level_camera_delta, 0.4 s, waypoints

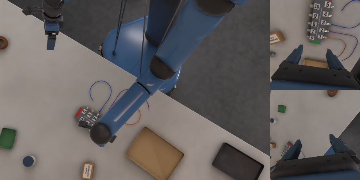R -356 1136 385, -32 88 -34, -23 28 93, 94. L -120 1222 -7, 0 100 0, 55 0 83, 78. Base. Camera 1326, 0 99 14, 100 0 0

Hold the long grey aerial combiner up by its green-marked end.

R500500500 L499591500500500500500 B500500500
